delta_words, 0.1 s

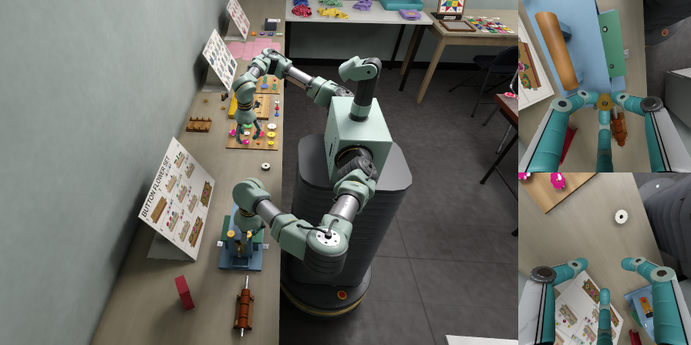R -57 820 1060, 0 100 2, 44 2 -90, 57, tips 0 -37 147, 31 18 147, -32 19 147. L -38 891 602, -4 100 9, 97 2 25, 21, tips 0 19 146, 15 -10 147, -16 -9 146. Base. Camera 1056, 0 70 71, 100 0 0

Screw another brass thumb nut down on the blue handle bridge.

R right 0 tipaway 0 open 1i500500500m500500500 L down 1 tipnear 1 cw 27 tipleft 2 close 15t500491496i493511495m510503496 B500500500
